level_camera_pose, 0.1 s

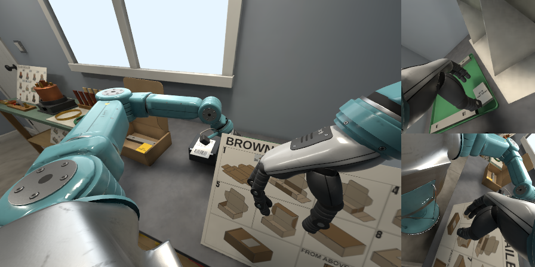R 127 212 93, 12 96 -26, -78 26 58, 40, tips 15 20 125, 21 74 126, 4 75 125. L 129 369 330, 0 100 0, -98 0 21, 63, tips 15 -7 124, 21 -86 125, 4 -86 125. Base. Head 51 35. Camera 1249, 0 58 81, 100 0 0
R532553273512596474422526558040t500500500i500500500m500500500 L532592332500600500402500521063t500500500i500500500m500500500 B500500500 E500500

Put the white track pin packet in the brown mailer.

Ri500501500m500501500 L533599332500600500402500521062t500499500 E499500
